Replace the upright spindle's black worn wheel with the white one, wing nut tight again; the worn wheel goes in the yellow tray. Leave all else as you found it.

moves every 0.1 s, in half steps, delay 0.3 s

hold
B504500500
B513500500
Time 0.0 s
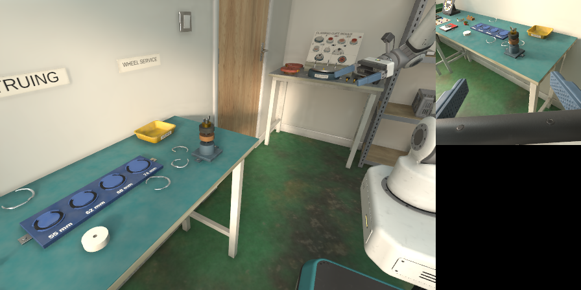C530 R614548447407532484483499598110e646468391

B522500500
B523500500
B515500500
hold
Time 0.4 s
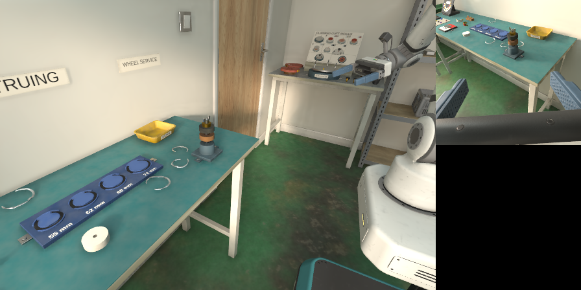C530 R612548448407532484483499599110e644468392

hold
hold
hold
hold
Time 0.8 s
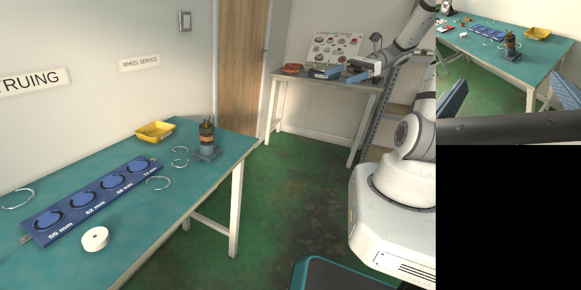C530 R606548451407532484483499598110e638468395

R496500499499498499496
R472504491497488491500
R442510483496478482489
R410516476495466472500
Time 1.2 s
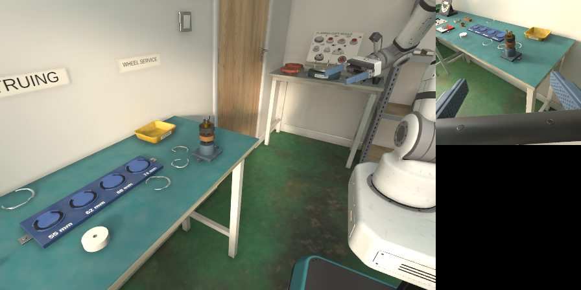C530 R606548451407532484483499598110e638468395

R392518469495460463493
R383520468499458459500
R383520468505458459493
R383520471509460461500
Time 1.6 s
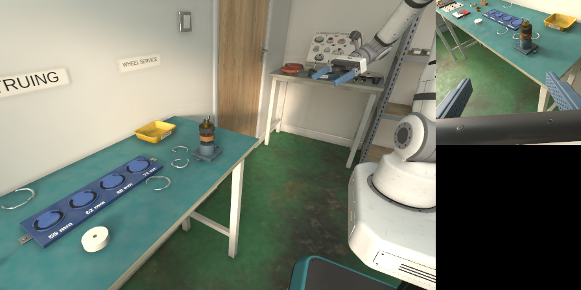C530 R592551447418545466465507593095e633467395

R384520473513462462493
R383520474518464464500
R383520477523466466492
R382520478527466471500
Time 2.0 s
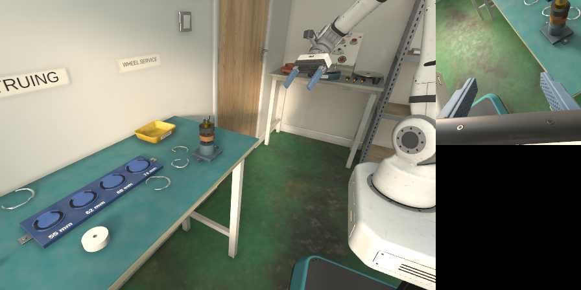C530 R567555441448568447442517580080e621467395

R381518481530468474493
R380516482534470478500
R379516484537470484494
R379516484537470489500
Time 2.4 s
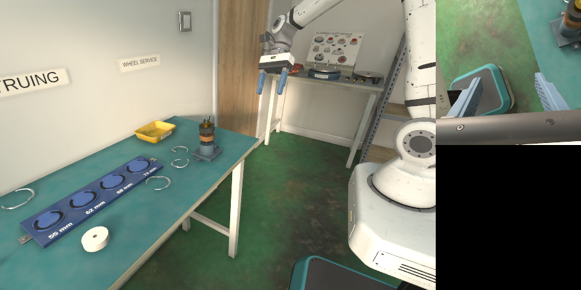C530 R543560436480585452427521566065e606470396

R376516487538472494500
R379516487537474498500
R386514488535476502500
R408510491528480506500
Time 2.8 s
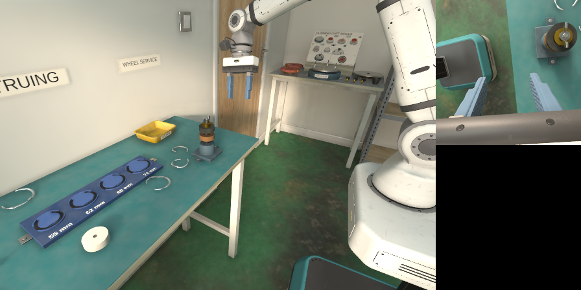C530 R517563432500597474416514553056e590475395

R435506493520486506500
R468504498510492504500
hold
hold
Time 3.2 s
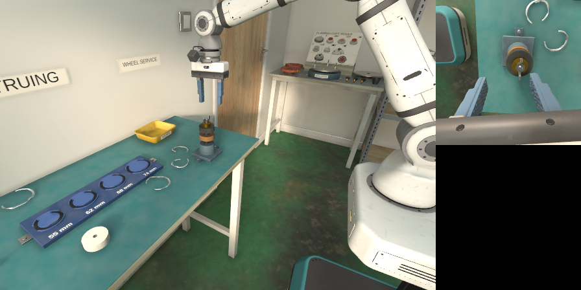C530 R495566430501600497408502540056e575481392

hold
R503524509500500500486
R503550517500500500477
R503566520
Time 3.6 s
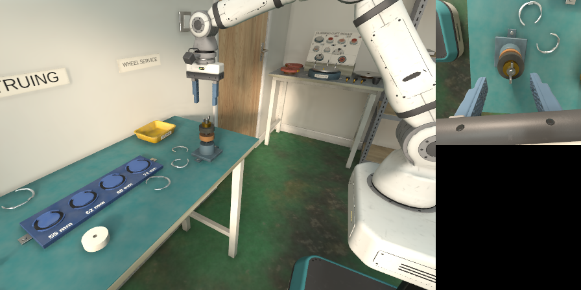C530 R492566429500600499408500538056e573482391

R503564514500500500489
R503556509
R500544503
R500526500
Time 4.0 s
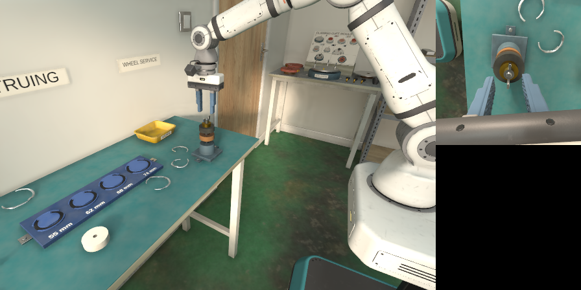C530 R493576433500600499408500538033e571485393

hold
hold
R500498500501500501466
R500500500
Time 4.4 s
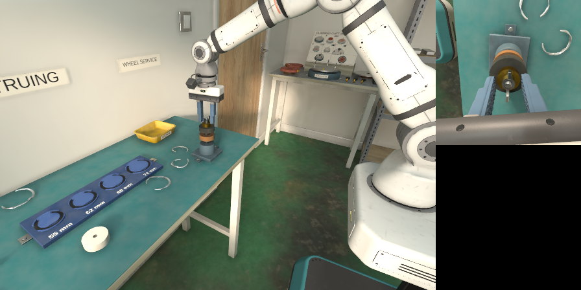C530 R493584433500600499408500538034e569487395

hold
hold
hold
hold
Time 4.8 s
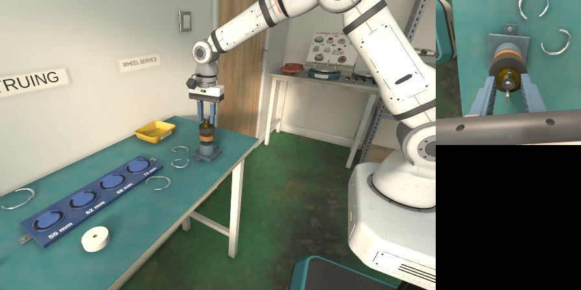C530 R493584433499600500408499538028e569487395

R500500500500494500500
R500500500500466500500
R500500500500434500500
R500500500500418500500
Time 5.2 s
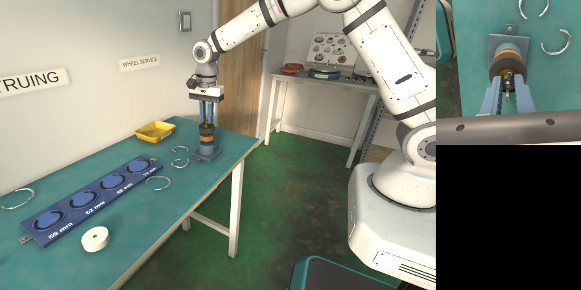C530 R493584433499600500407499538016e569487395

R501500499500414500500
R501500499501412499500
R501500499501412499500
R503500500500412500500
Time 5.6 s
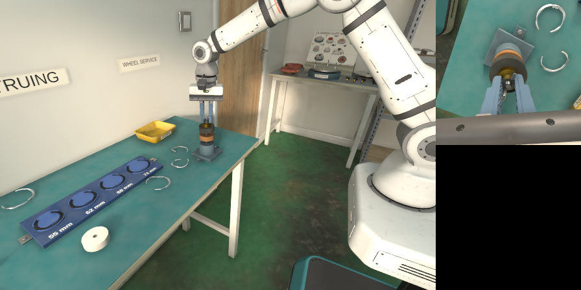C530 R493584433499600500400499492015e569487395

R503500500500420500529
R503500500500450500500
R503500500499480499500
hold
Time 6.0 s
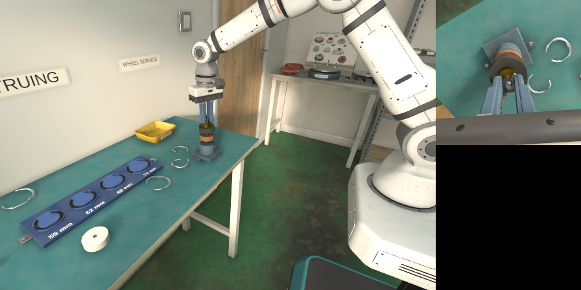C530 R493584433499600500424499435015e569487395

hold
hold
hold
hold
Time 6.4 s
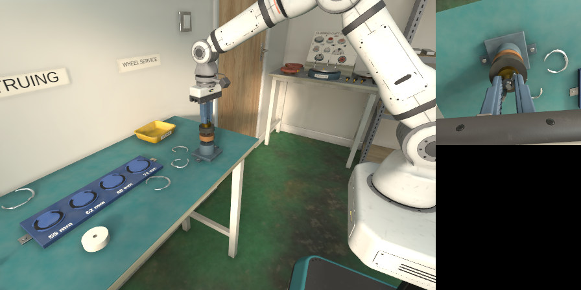C530 R493584433500600499435499424017e568487395

hold
hold
hold
hold
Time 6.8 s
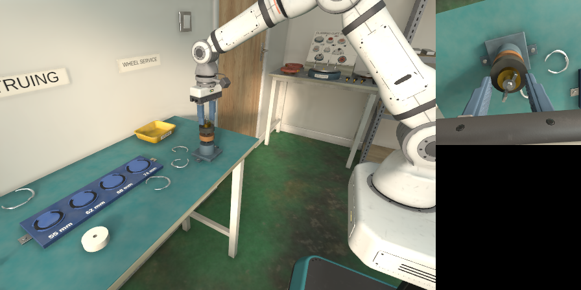C530 R493584433500600499435499424044e568487395

R510490499
R523482498501502501500
R542484498501514501500
R552494502500526500500
R541500522499532499500
R522500540500532497500
R498500547501534499500
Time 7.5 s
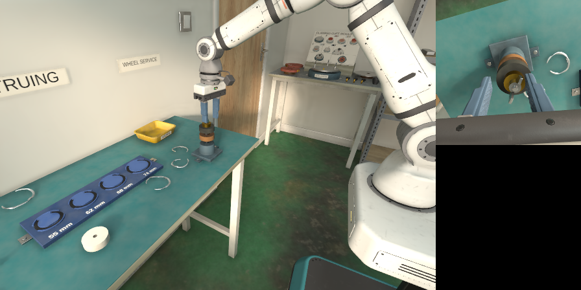C530 R496582433499600500434499425044e573484394

R477500539500534500500
R459500515500534500500
R452500488500532500500
R467498460500532500500
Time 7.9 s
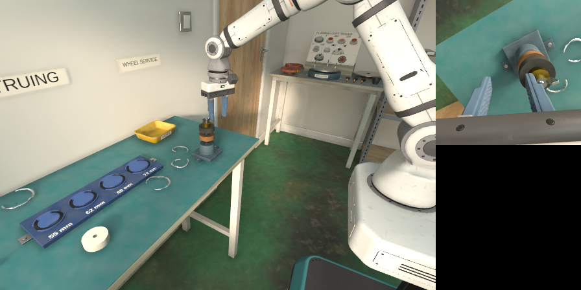C530 R503582438500600500419500442045e575483396

R488500445501534501500
R514498439501534501500
R531498445500532500500
R544498474499532501500
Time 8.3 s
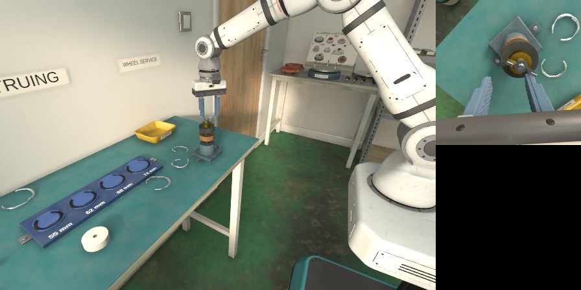C530 R495582438500600499406500466044e570487397

R549500505499532501500
R538500530499532499500
R515498541499532499500
R487500544500534500500
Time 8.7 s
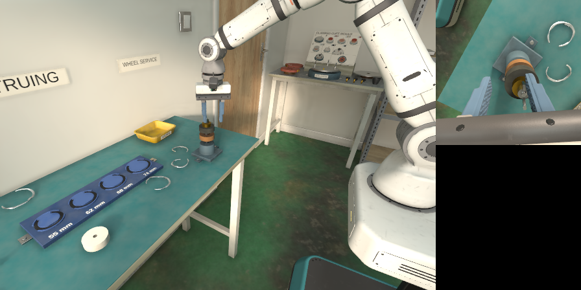C530 R498582428500600500401500487045e575481391

R468500533500534500500
R455500505500532500500
R451500475500532500500
R461498454501532501500
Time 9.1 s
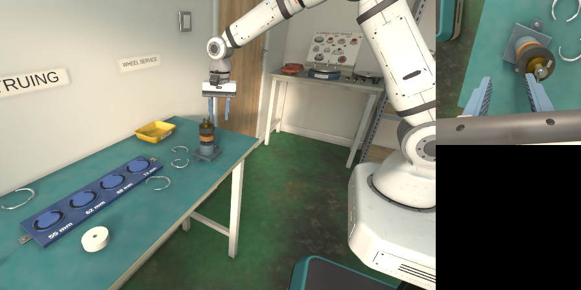C530 R503582435499600500401499514044e576482394

R480498442501532501500
R508498442500532500500
R532498458500532500500
R543498487500532500500
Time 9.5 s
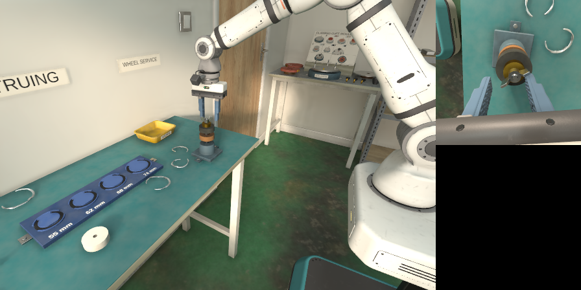C530 R495582432500600500407500537044e571485394

R542498512500534500500
R529500536499534499500
R511500545499532499500
R480500539500532500500
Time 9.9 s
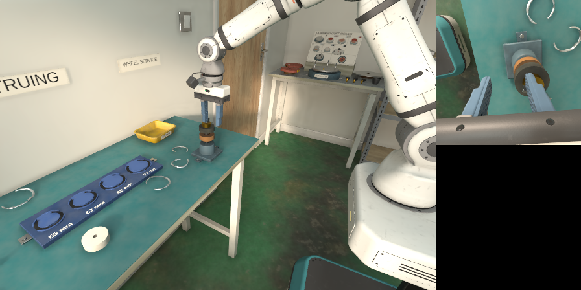C530 R499581424500600501419499558045e575481389

R454500522500532500500
R443500502500534500500
R445500478501534501500
R461498454501532501500
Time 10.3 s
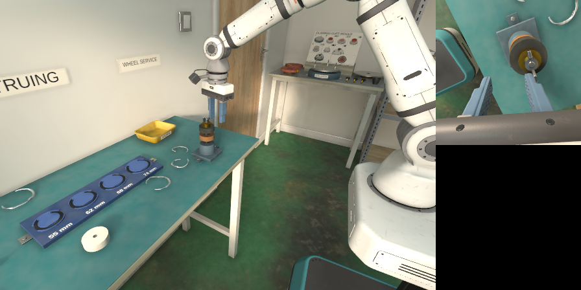C530 R501581431500600500435500576043e575482393

R483498445501532501500
R512498455500532500500
R536498471500532500500
R545498495499532501500
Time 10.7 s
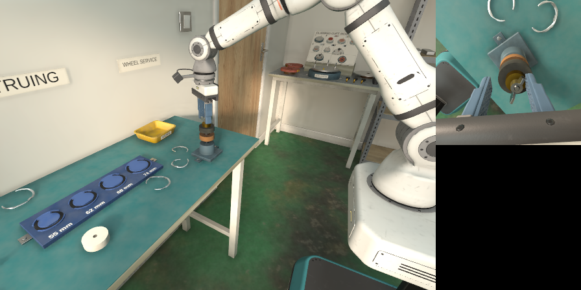C530 R491581428500600500456500590045e569486392

R544498516499532501500
R523500539499534499500
R496498551500534497500
R467500543501532499500
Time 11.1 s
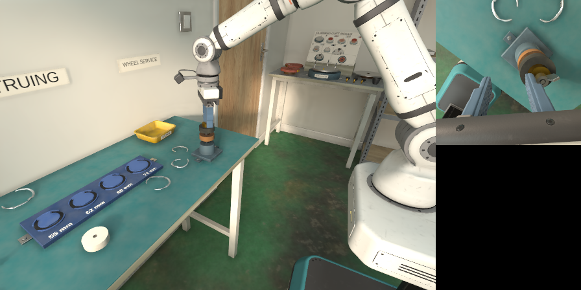C530 R494581422500600501475499597045e573482388

R450500526500532500500
R441500499500532500500
R448500486500530500500
R493500501501520501500
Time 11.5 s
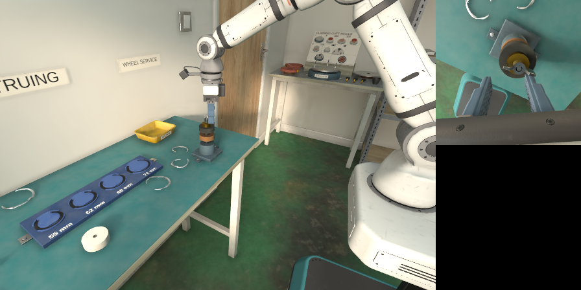C530 R497581429500600500499500600044e572484392

R538498522
R542498523
hold
hold
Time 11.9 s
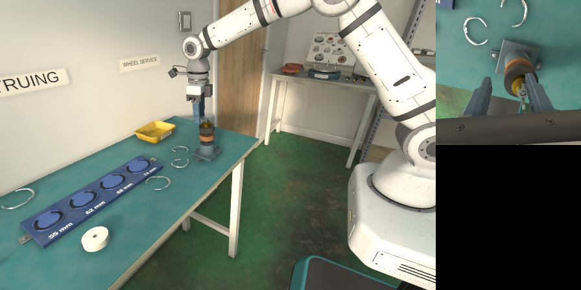C530 R487581430500600500522500597044e566488393

hold
R501506501500500500490
R500514500500500500460
R500512500500500500460
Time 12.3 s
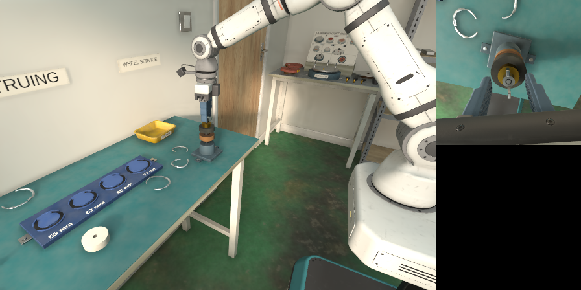C530 R493581433500600500523500597044e570486394

R500504500500500500463
hold
hold
hold
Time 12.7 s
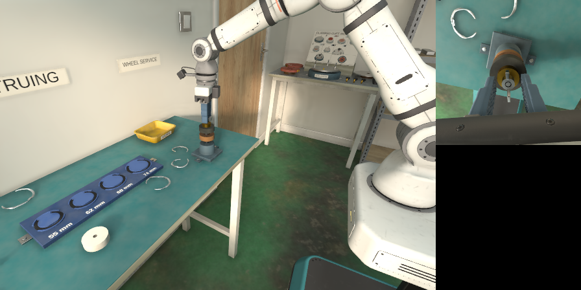C530 R493583433500600500523500597033e569487394

hold
R500496500
R500494500500492500500
R500494500500458500500
R500494500500422500500
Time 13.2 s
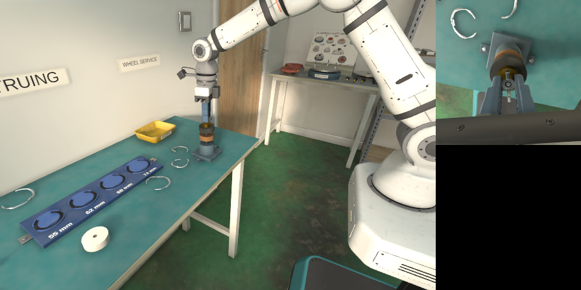C530 R493583433500600500523500597016e569487395

R500494500500404500500
R500494500500400500500
R500494500500398500500
R500494500500398500500
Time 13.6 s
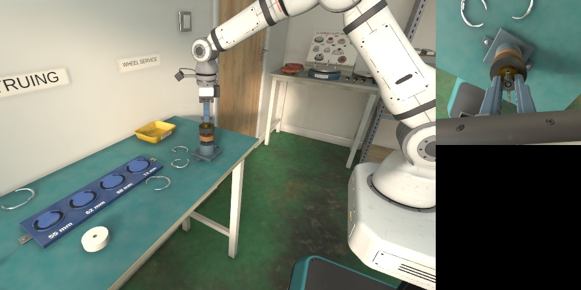C530 R493583433500600500485500599016e569487395

R500494500500398500500
R500494500500400500500
R500494500500400500500
R501498499500398500500
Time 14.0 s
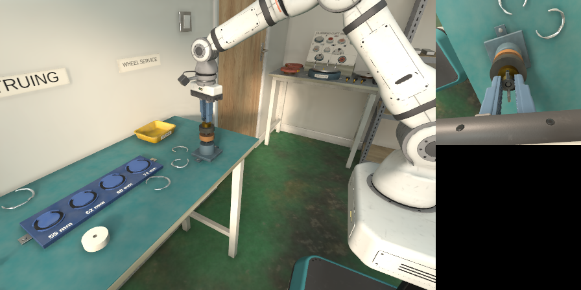C530 R493583433500600500428500570016e569487395

R501502499500398500500
R501502499500406500500
R500500500500440500500
hold
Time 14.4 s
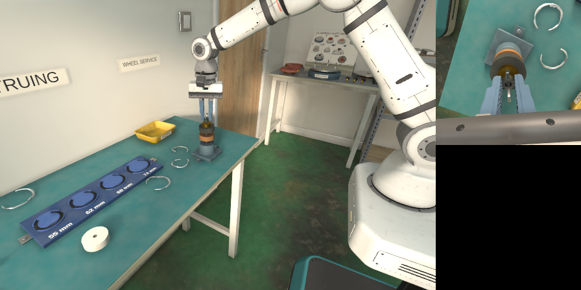C530 R493582433500600500400500494016e569487395

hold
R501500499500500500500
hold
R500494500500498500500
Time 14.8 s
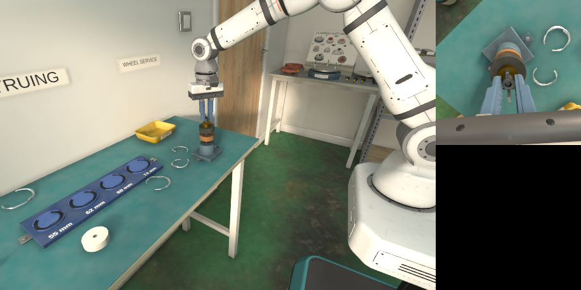C530 R493582433500600500409500459016e569487395

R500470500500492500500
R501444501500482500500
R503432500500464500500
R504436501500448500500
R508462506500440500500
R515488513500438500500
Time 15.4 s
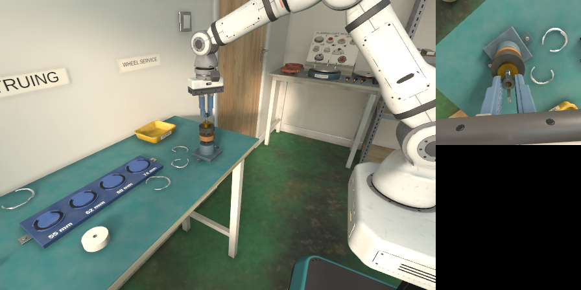C530 R493577433500600500412500453016e571485394

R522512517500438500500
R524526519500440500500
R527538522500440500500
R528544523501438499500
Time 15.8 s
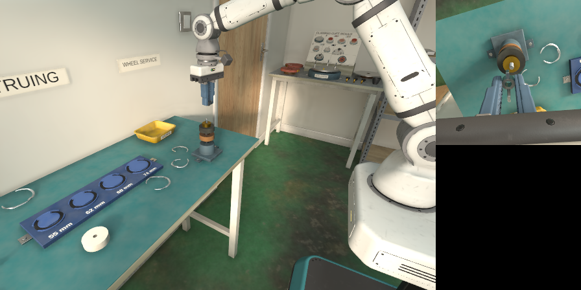C530 R494568434500600500438500422016e574483393

R531550523501438499500
R532552525500440500500
R532554525500440500500
R531556526500438500500
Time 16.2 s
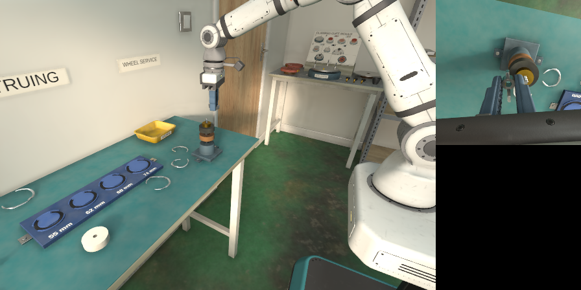C530 R500575439500600500478500402016e575483395

R532556525500438500500
R534556526500438500500
R534556526500440500500
R532556525500440500500
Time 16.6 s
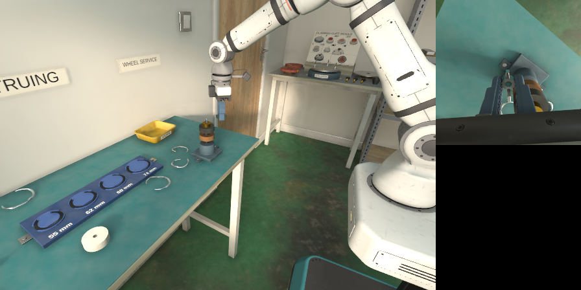C530 R507587444500600500523500403016e575484399

R532556525500438500500
R531556526501438501500
R529556525501442501500
R528558520500448500500
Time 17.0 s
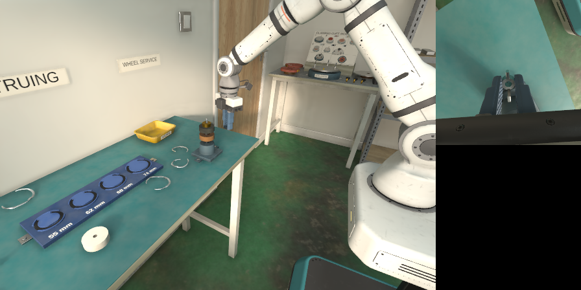C530 R514599449501600499562499422016e575487404

R518552513501466499500
R508544506501482499500
R503524503
hold
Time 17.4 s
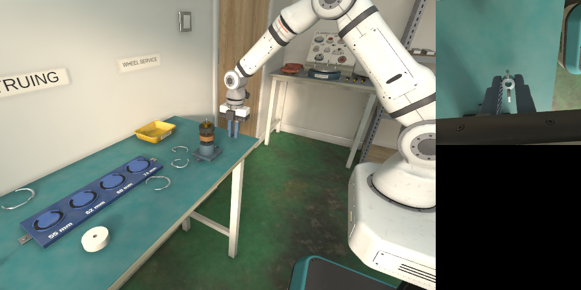C530 R520611454500600500589500455016e574491410

hold
R500502500
R500502500500500500520
hold
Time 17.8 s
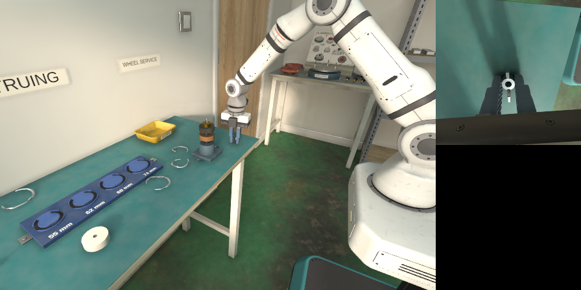C530 R521617455501600500592499462016e572494412

hold
hold
hold
hold
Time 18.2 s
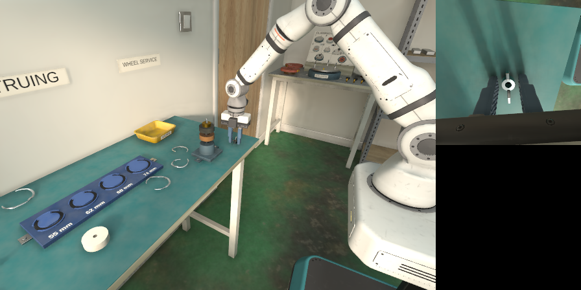C530 R521618455501600500592499462026e572494412

R500494500
R497472497503494503500
R492444494507488507503
R482422484515474510500
R475412477524460513504
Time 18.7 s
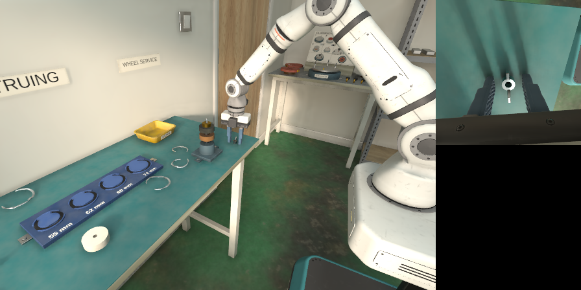C530 R521617455501600500592499462036e572494412

R468410473531454515500
R468410473532452513503
R467414471535452510500
R465420470537454509503
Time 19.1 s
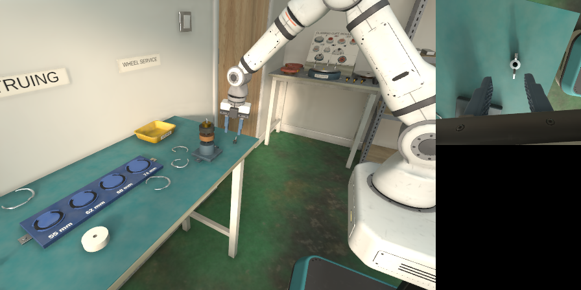C530 R517603453493599510597509480042e578484403

R461432465537456506500
R458446463540458503500
R455472457540460501500
R451494453540462501504
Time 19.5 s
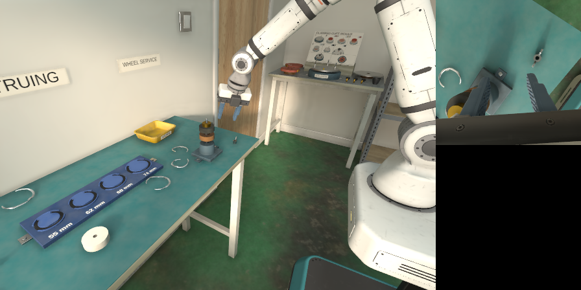C530 R510584446477593530597518518048e587474390

R448516458535468499500
R448530467531474498500
R458536488521484499500
R472534508510492502500
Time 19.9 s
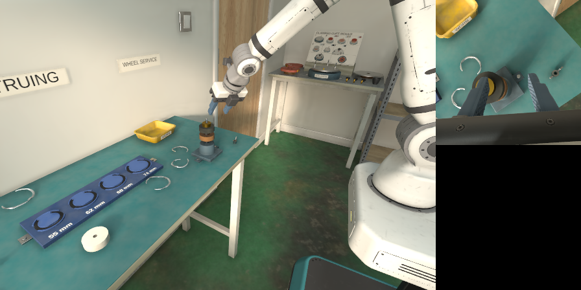C530 R501577437465581546586509550052e589472382

R487520515
R496508507
hold
hold
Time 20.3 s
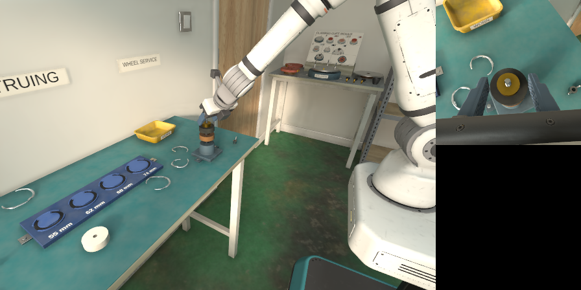C530 R493584433459574553579500561052e580476381

hold
R500500500500500500460
R500500500500500500460
R500502500500500500460
R500500500500500500460
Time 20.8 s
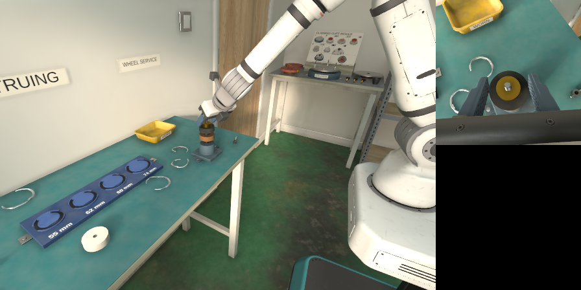C530 R492586435459574553579500561052e578477382

R500500500500500500461
hold
R500496500
R500474500
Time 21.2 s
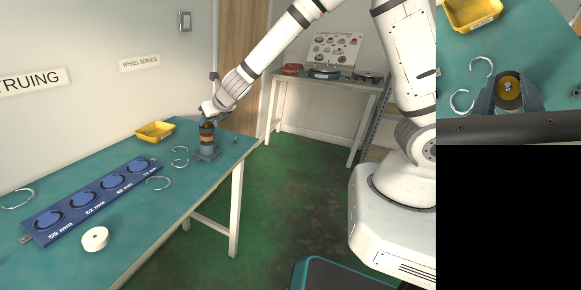C530 R491586435459574553579500561030e578477382

R500448500
R503428503
R505430511
R513456540500498500500
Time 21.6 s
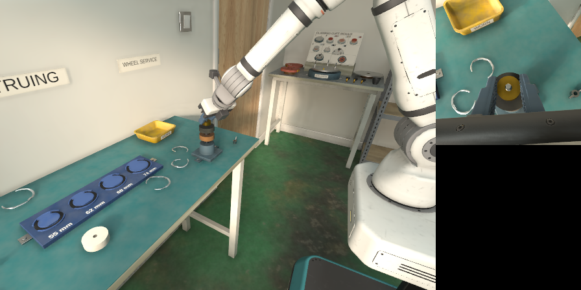C530 R491583435459574553579500561029e579476381

R523488570
R530518588500498500500
R531536590500498500500
R528552581500496500500
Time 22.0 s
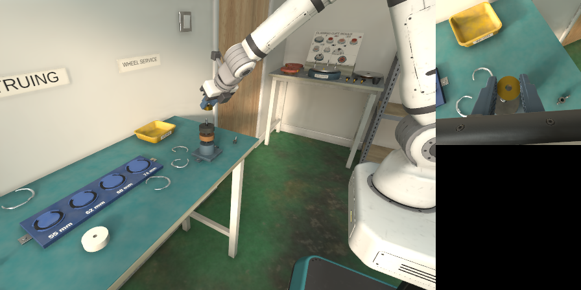C530 R493571440458574553578500562029e587472380

R526562573
R519572554501498499500
R512578538501498499500
R508582526
